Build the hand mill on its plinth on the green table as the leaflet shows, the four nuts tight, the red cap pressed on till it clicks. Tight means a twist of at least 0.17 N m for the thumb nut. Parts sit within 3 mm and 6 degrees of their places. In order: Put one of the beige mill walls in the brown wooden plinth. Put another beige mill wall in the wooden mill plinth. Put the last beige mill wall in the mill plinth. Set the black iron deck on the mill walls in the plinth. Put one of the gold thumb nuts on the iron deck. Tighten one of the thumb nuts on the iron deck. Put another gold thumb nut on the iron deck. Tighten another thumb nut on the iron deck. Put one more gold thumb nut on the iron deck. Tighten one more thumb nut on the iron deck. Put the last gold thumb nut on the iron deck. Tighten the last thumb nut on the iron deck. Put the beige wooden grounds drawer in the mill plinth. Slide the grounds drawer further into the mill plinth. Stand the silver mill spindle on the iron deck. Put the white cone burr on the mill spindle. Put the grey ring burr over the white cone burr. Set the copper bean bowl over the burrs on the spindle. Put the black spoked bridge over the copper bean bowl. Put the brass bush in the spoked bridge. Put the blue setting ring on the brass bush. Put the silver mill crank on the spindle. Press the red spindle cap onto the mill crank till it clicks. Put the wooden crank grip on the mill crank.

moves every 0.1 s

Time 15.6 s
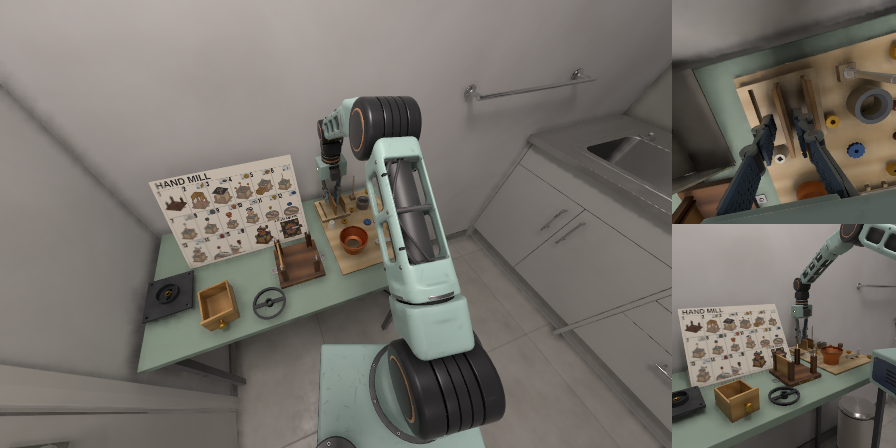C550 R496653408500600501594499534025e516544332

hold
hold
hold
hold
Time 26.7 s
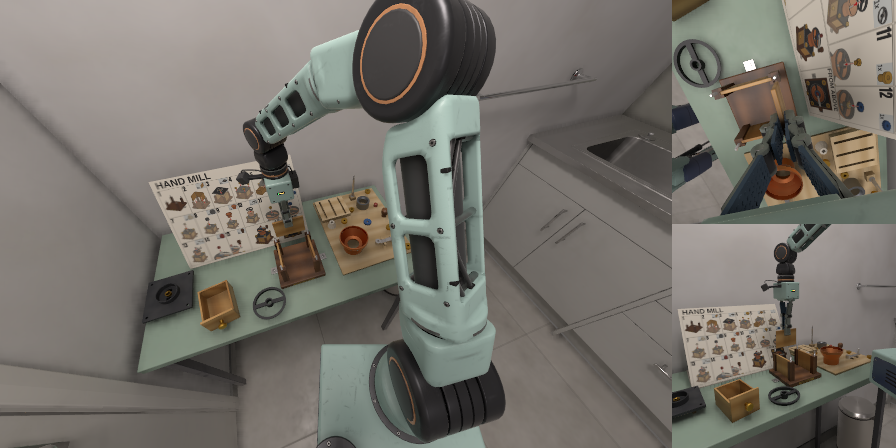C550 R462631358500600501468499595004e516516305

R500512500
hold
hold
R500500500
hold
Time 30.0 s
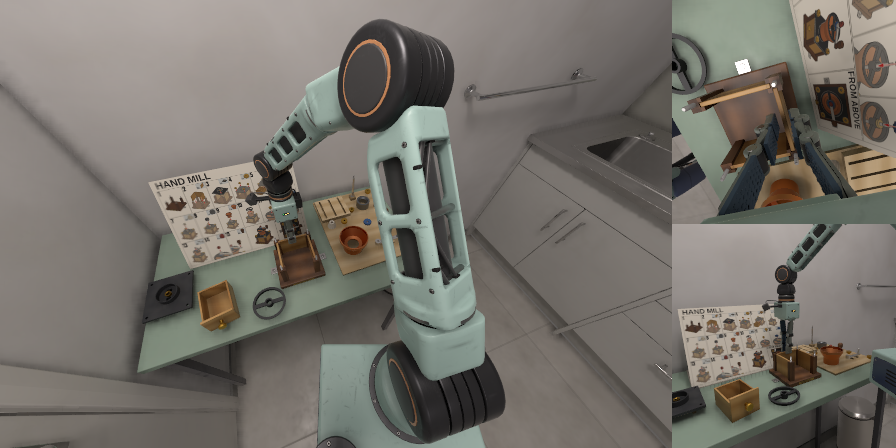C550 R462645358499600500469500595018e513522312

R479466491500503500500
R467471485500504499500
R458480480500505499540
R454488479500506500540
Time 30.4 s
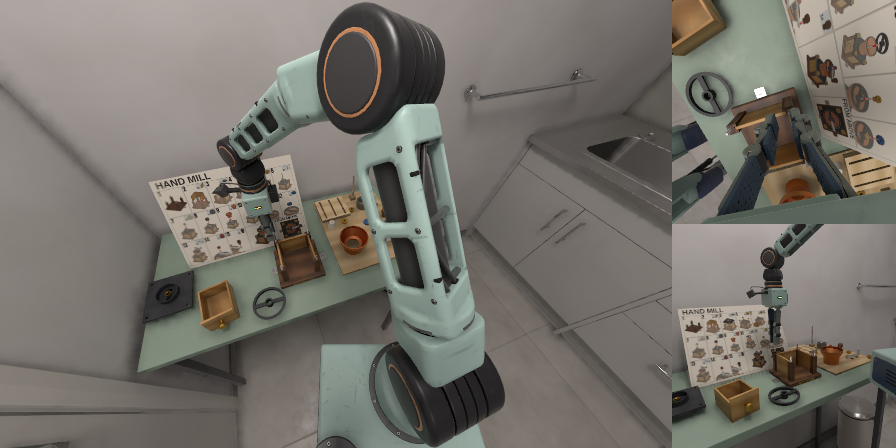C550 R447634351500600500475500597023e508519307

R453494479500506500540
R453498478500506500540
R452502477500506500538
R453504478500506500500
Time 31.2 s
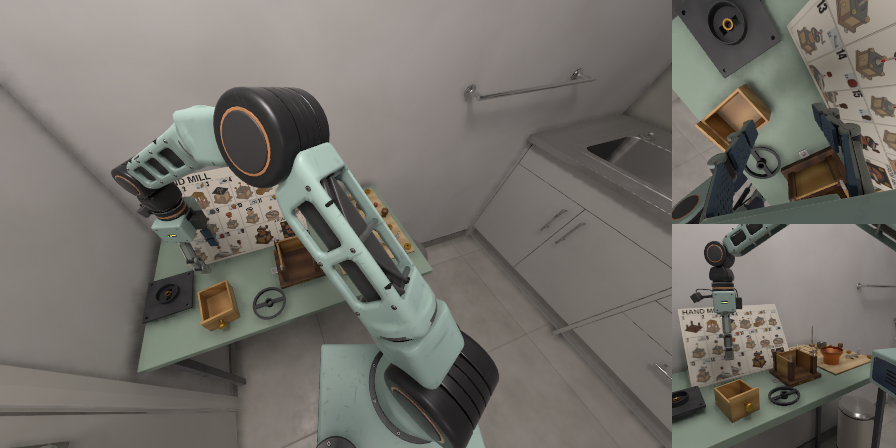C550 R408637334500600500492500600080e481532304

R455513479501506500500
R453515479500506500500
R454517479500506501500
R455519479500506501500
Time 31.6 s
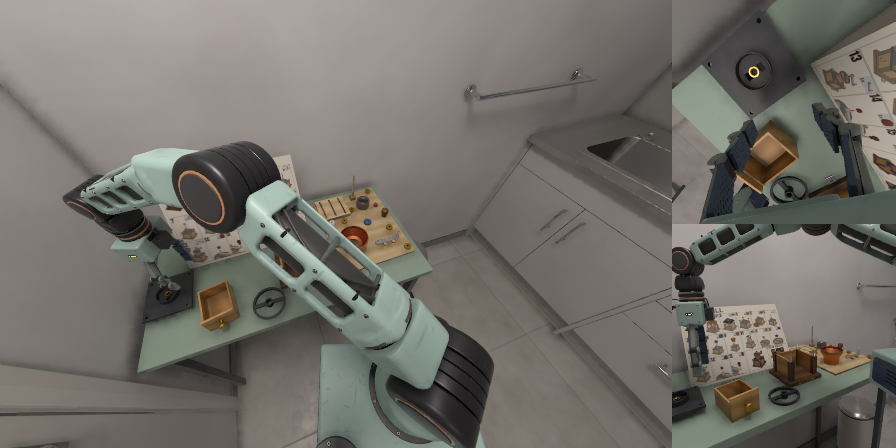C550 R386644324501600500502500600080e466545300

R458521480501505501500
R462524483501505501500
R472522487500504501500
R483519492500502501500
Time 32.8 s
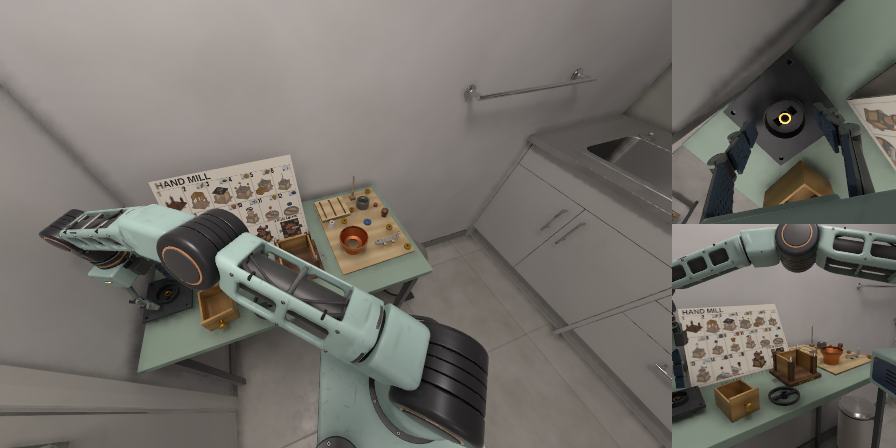C550 R370657317500600501509499600080e452568293

R501512501
R501508501500500501500
hold
hold
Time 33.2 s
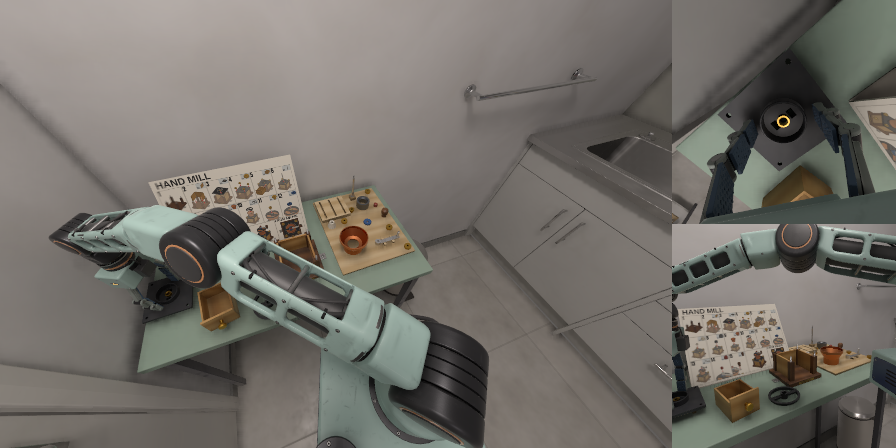C550 R370660318499600501509499600080e452568293

hold
R500501499500500500460
R500500500500500500460
R500500500500500500460
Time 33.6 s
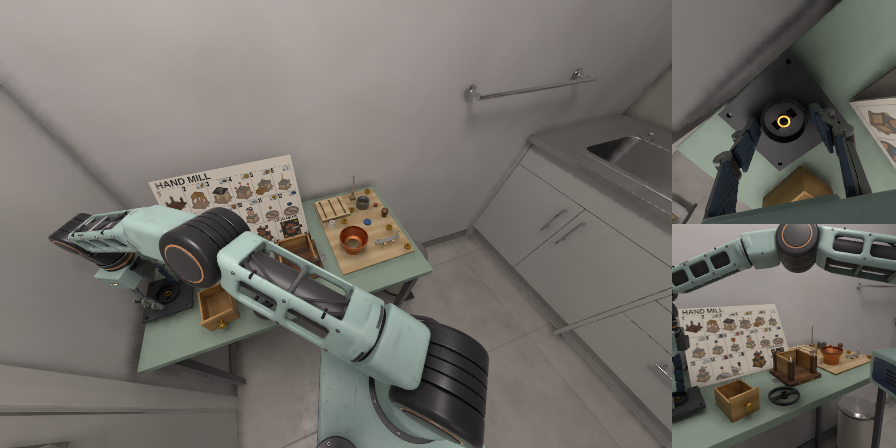C550 R370660318499600501509499600065e452568293

R500500500500500500460
R500500500500500500460
R500500500500500500490
R500500500500500500490
R500500500500500500490
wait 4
R500492500
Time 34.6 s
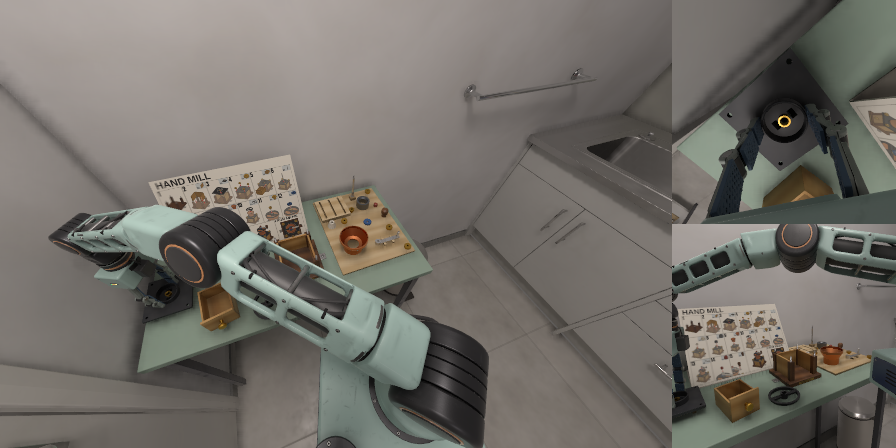C550 R370660317499600501509500600061e452568293

R502481501500501500500
R508464503500505500500
R518453506500509500500
R531453510500514500500
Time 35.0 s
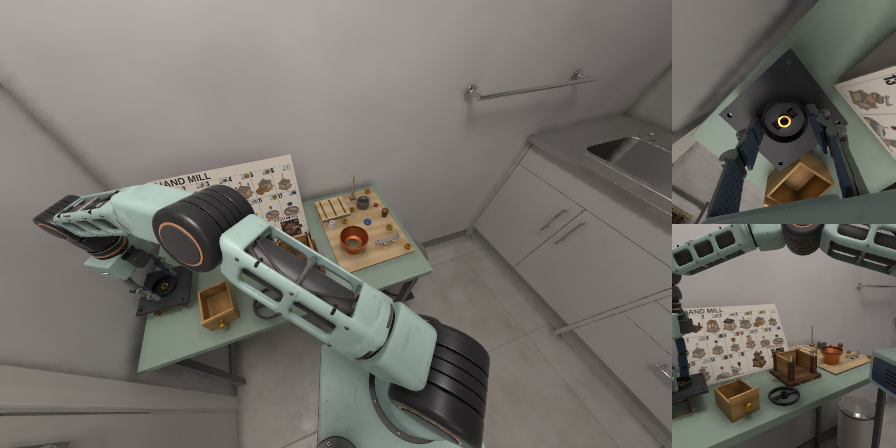C550 R376647319499600501518500598061e456558294

R542460514500519500500
R548468516500523500500
R550474516500524499500
R552479516500524499500e536462503
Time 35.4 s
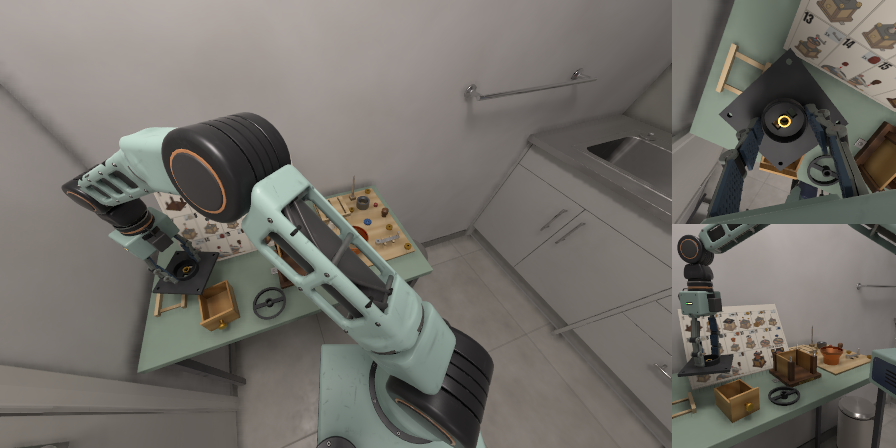C550 R397635325499600501551500586061e471535296

R553482516500525499500e536466501
R554485517499525500500e533470497
R554486517499525500500
R555488517500525499500
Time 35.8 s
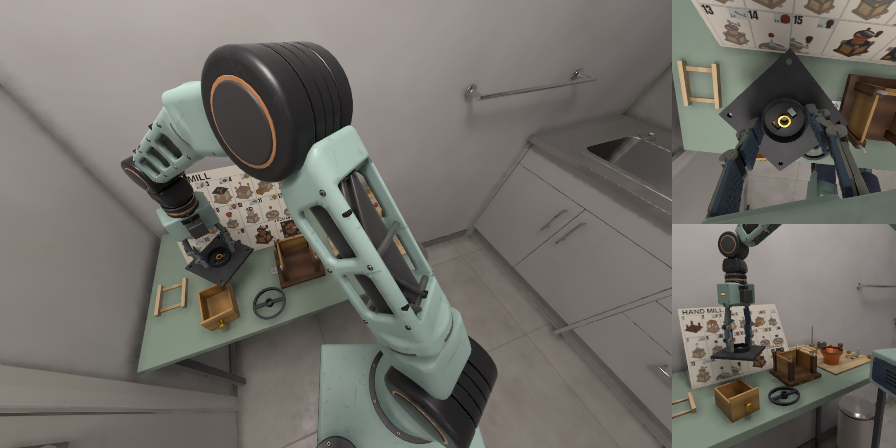C550 R420630332498600501580501561061e487521294

R554491517500526499500
R554494517500526499500
R554495517500525499500
R554497516500525499500
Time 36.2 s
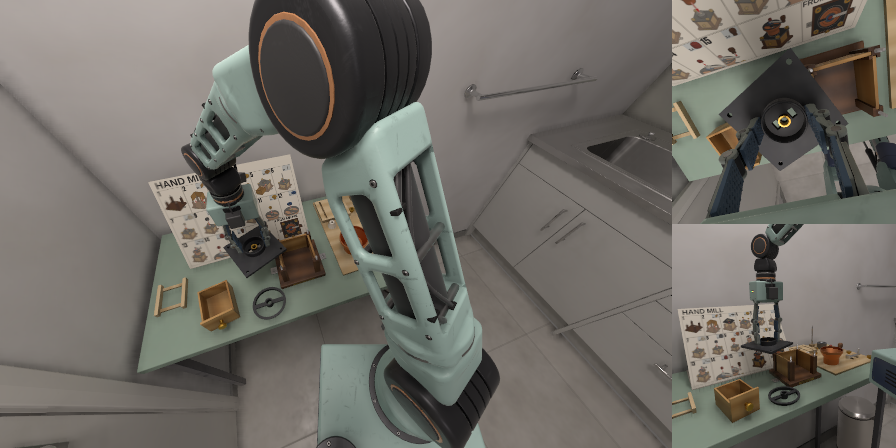C550 R441629338499600501595501530061e499513291

R555500516500525499500
R551504516500523500500
R545508514499521500500
R531510509499514499500
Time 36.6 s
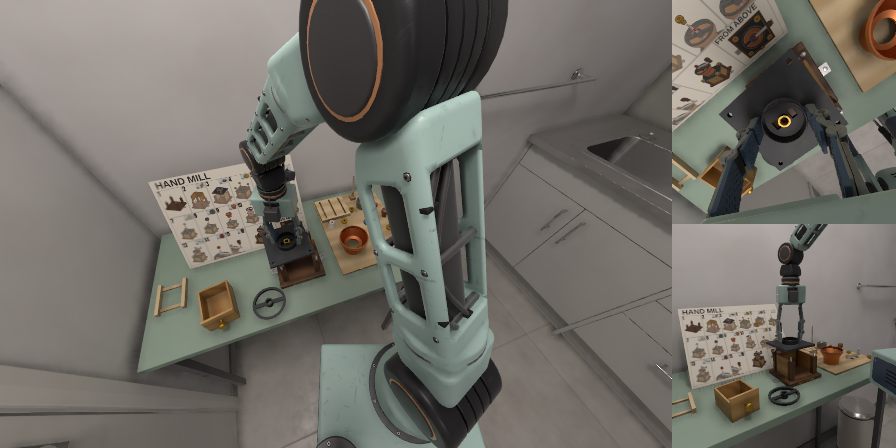C550 R464633345499600501600501492061e506510289

R517511505500508499500
R506506502
hold
hold
R500496499
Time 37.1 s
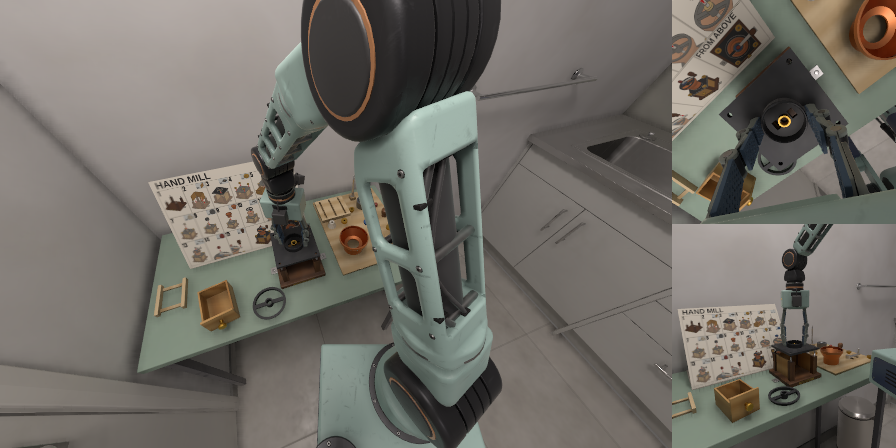C550 R467636346500600501599501488061e506510291

hold
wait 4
R500498499
R501499499
R501503499
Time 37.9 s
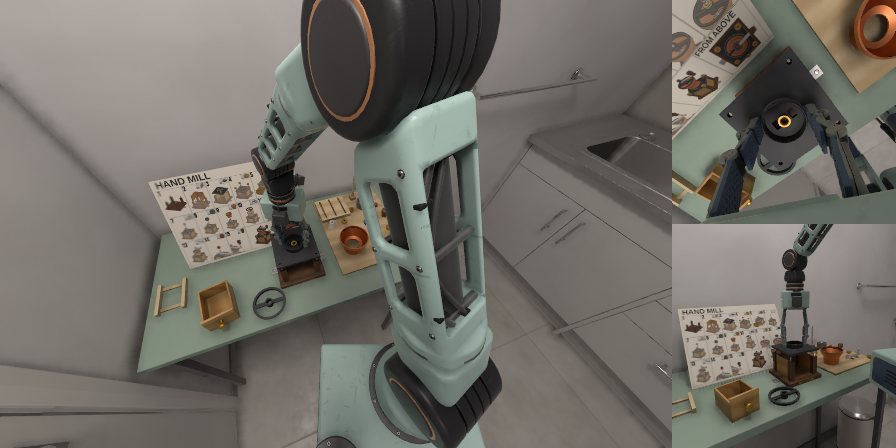C550 R467637346500600501599501488061e506510291

R500506500
R500504500
hold
hold
hold
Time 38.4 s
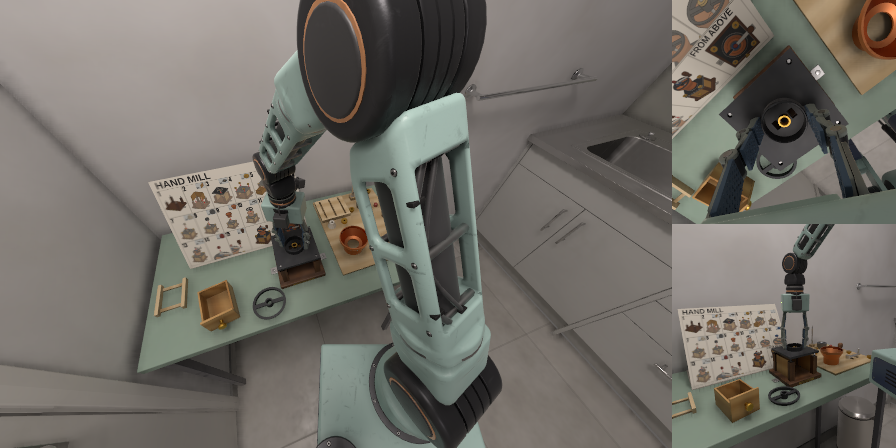C550 R467639346500600501599501488061e506511292

R500500500
R500504500
R500506499500501500500
R500504499
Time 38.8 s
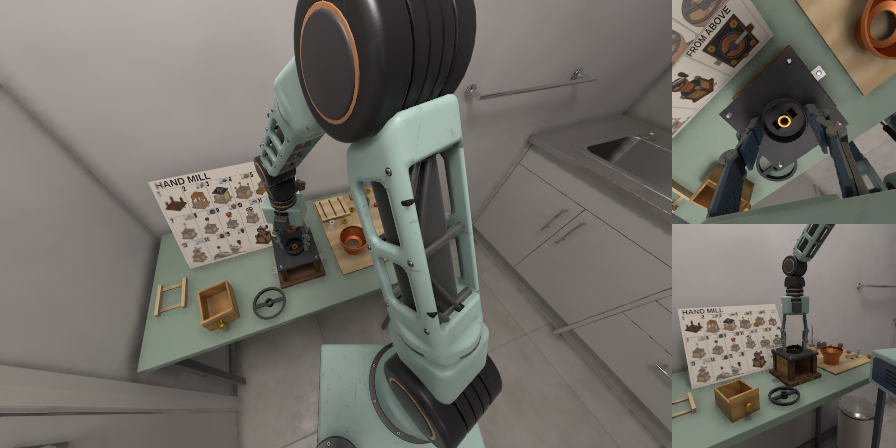C550 R467642346500600501599501487061e505512293

R500501499
hold
hold
R500500500500500500512
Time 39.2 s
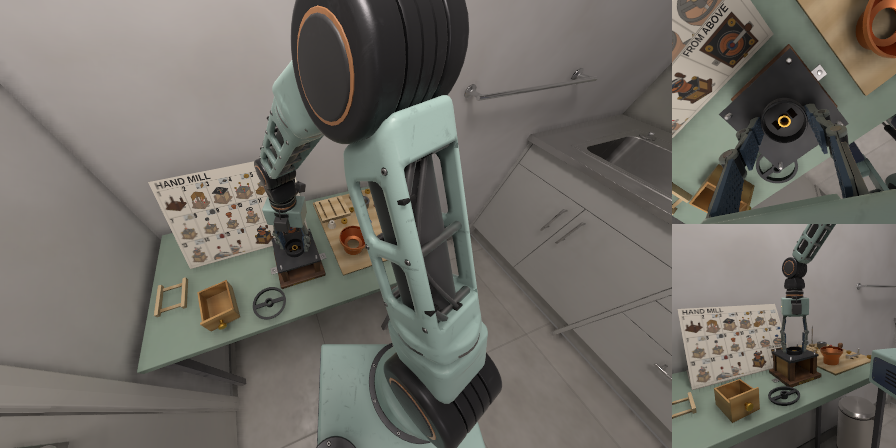C550 R467643346500600501599501487061e504513294

hold
hold
hold
R501499499
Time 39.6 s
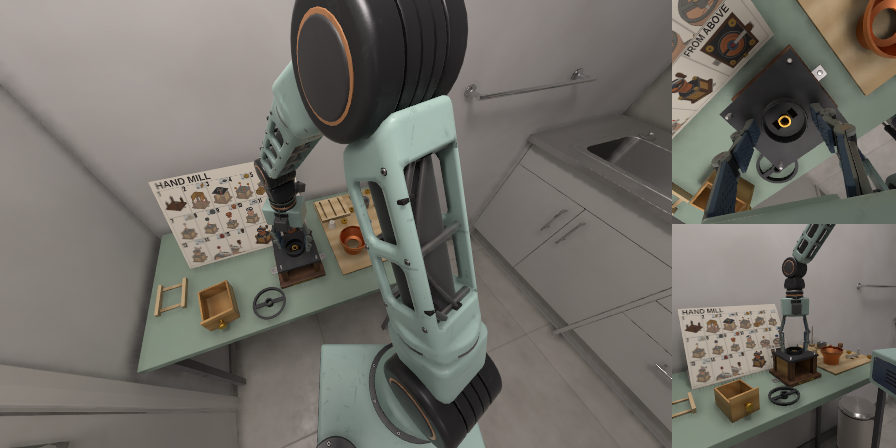C550 R467643346500600501599501487073e504513294

R502492500
R505484502500499500500
R517479508500495500500
R531479514500492500464
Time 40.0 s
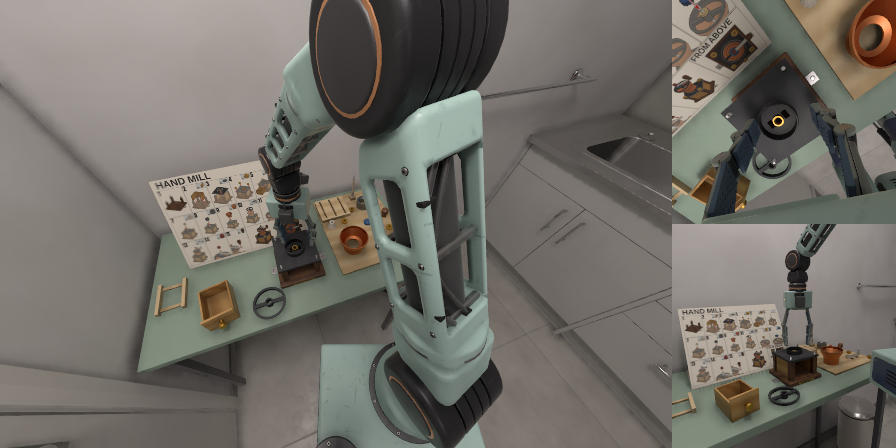C550 R472636348499600502600501492073e508510292

R544486519500490500500
R549495521500488500500
R552502522499487499500
R551506522499487499500
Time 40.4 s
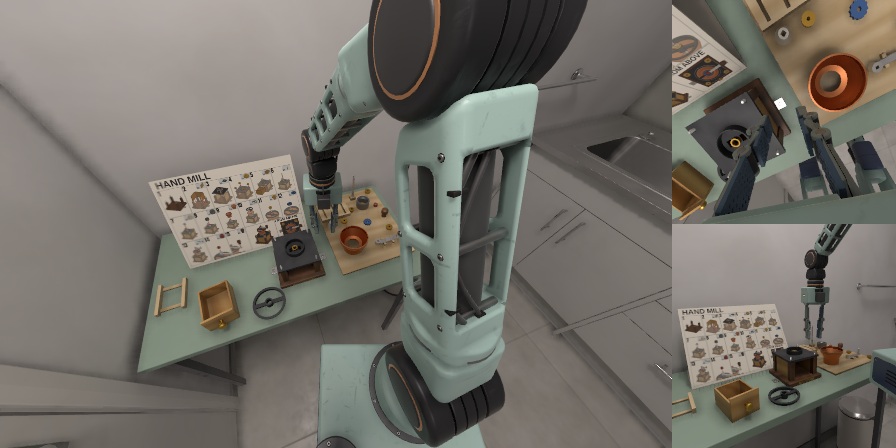C550 R493634357499600501600501510037e517509293

R550509522500487499500
R551511522500487499500
R550512522500487499500
R550514523501488500500
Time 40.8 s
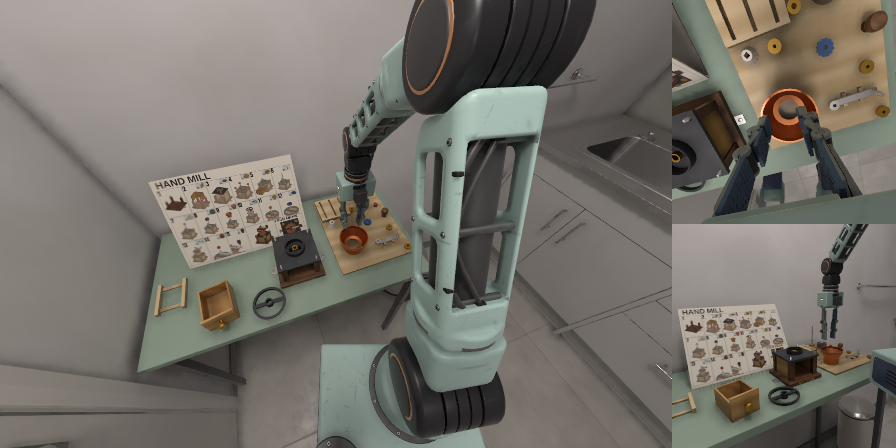C550 R515639366499600500596500529037e524511300

R550516522501488500500
R549518521500488499500
R548520521500488499500
R547522521501488499500
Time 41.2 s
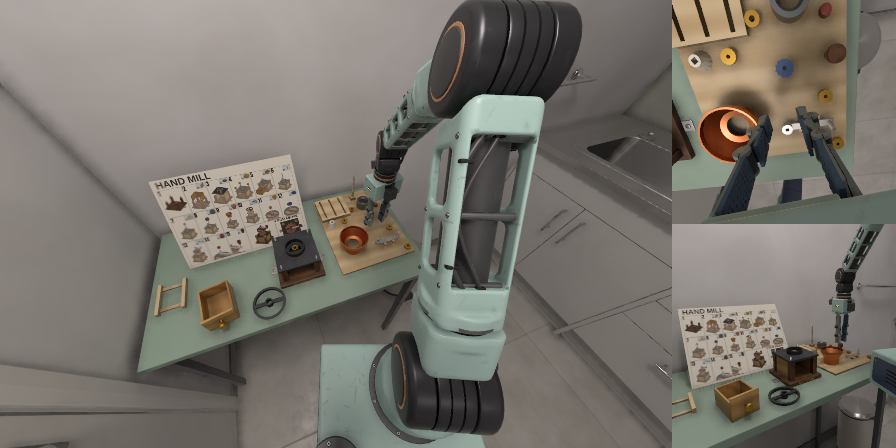C550 R536647375500600500589500546037e534518309

R544524518501489499500
R538525516501490499500
R526522512500493500500
R515517506
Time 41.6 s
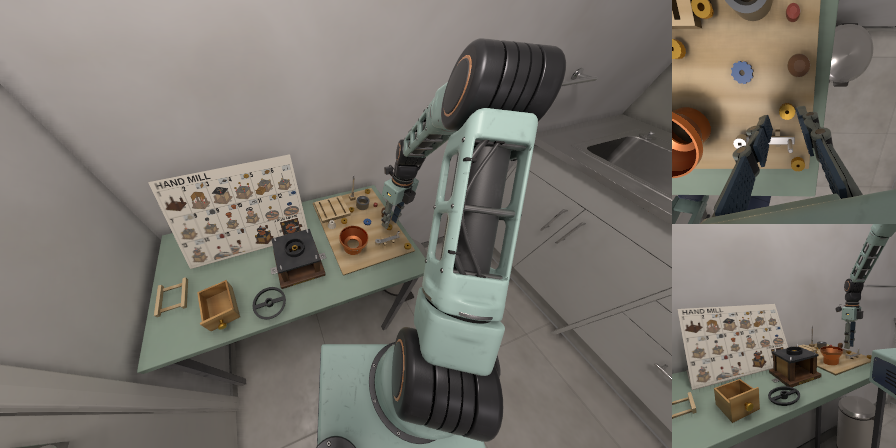C550 R550656380500600500583500556037e544526318

R506510502501499499500
hold
hold
hold
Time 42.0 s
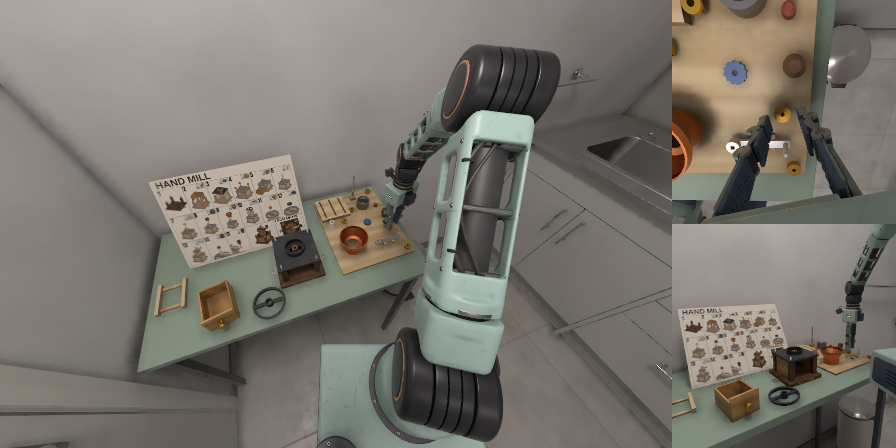C550 R551658381500600501582499557037e544527319

R499503501
R498508501
R498513501
R498514501
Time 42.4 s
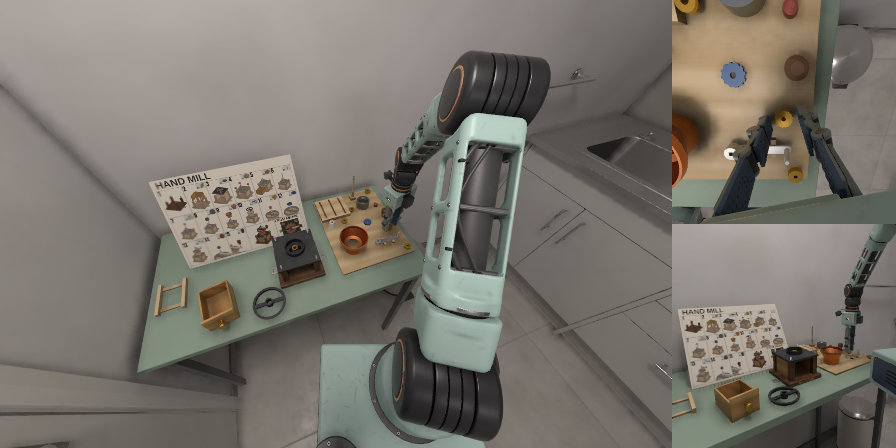C550 R551662381501600500582499557037e544529321

R499509501
R499503501
hold
R500500500500500501463
R500500500
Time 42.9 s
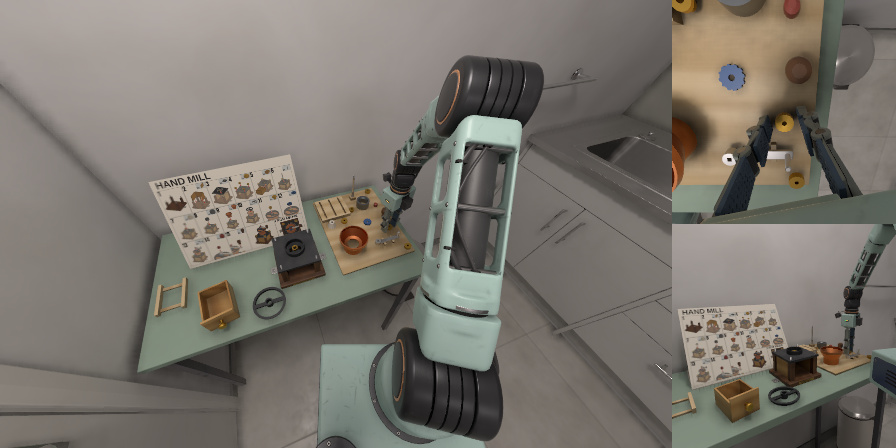C550 R551664382500600501582500557035e544531322

hold
hold
hold
hold
hold
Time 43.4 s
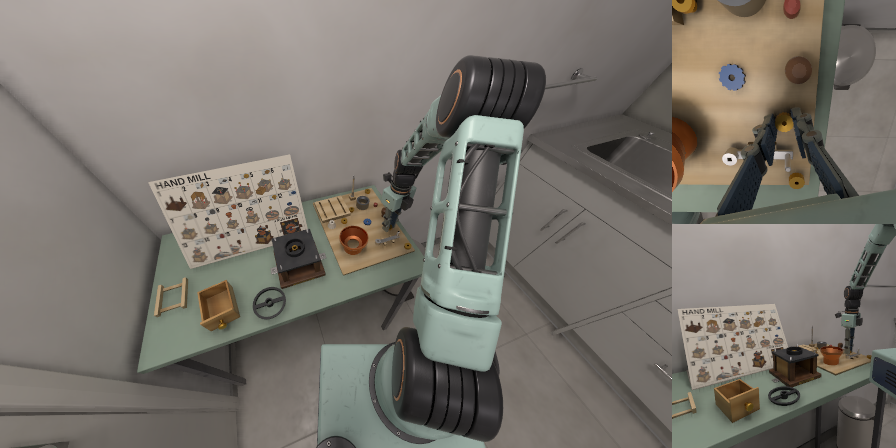C550 R550664382500600501582500557022e545531322

hold
R499492499500497500500
R496484497500493500500
R487476491500482500500
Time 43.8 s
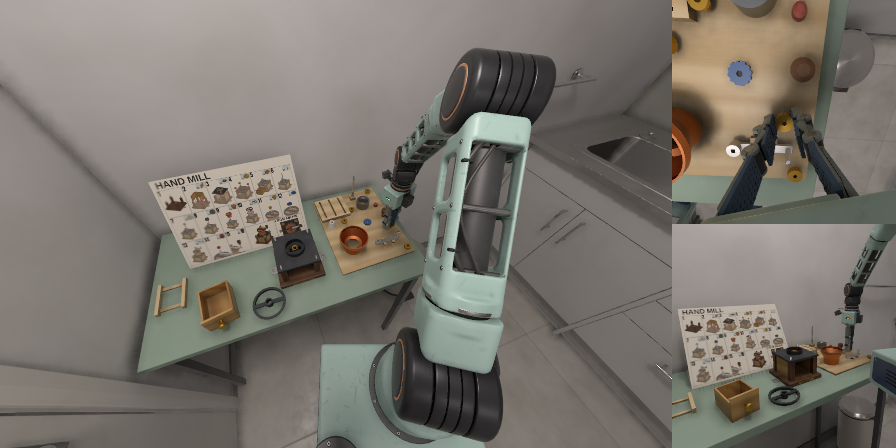C550 R549660381500600501577500563022e545529320

R479473485500470500500
R473473482500461499500
R471477480500457500500
R470481479499455500500
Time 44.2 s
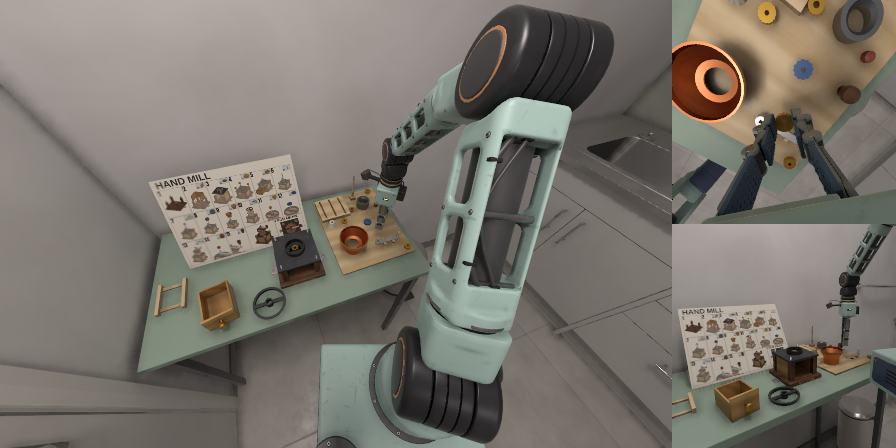C550 R537649373500600501528499596022e544520311

R470484479499455500500
R469485479500455500500
R469486479500455500500
R470487479500455500500
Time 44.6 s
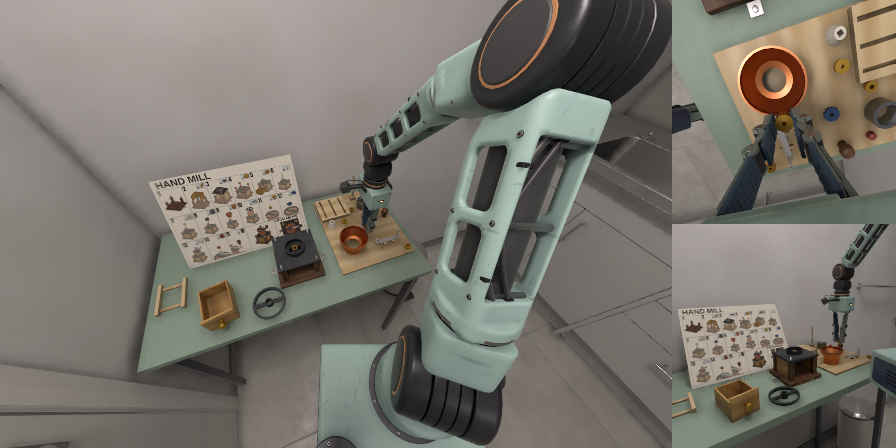C550 R524643364500600501462499593022e543514303

R470488479499455500500
R470489479499454500500
R470490479500455501500
R470492479500455501500
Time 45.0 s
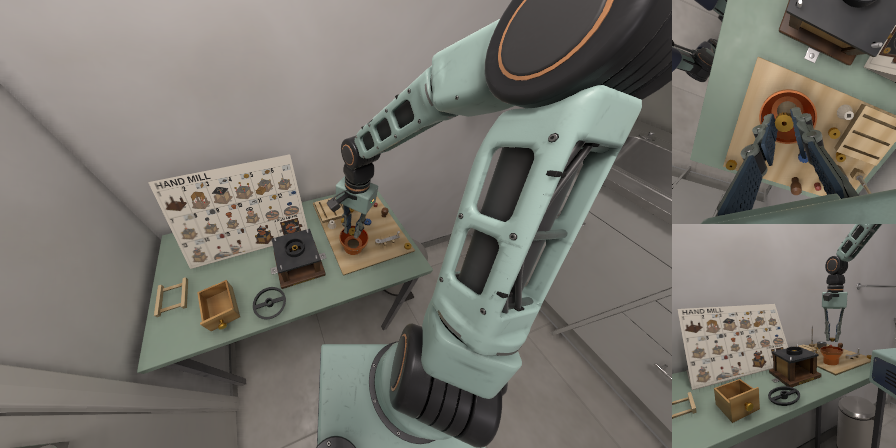C550 R511638355500600501412499548022e542511297

R470492479500455500500
R470493479499455500500
R470494479499454500500
R471495480500455500500
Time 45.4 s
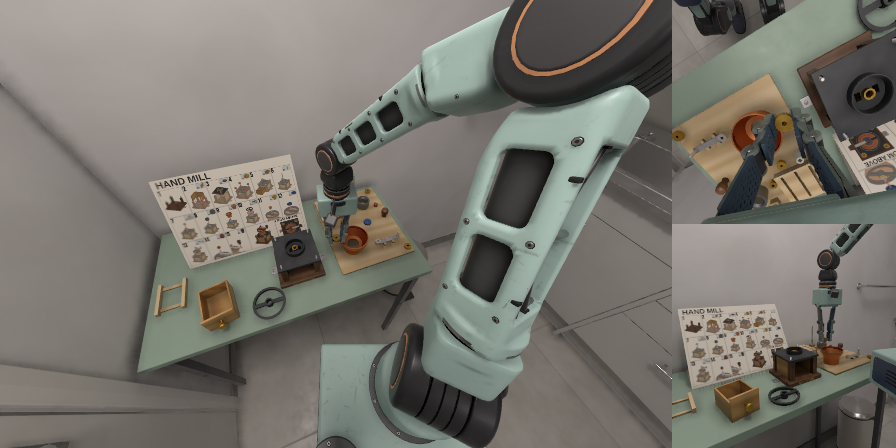C550 R498636346500600501402501481022e541509295

R470497480500455500500
R471500480500456501500
R473503482500459501500e510511518
R481507487500471501500e515516524
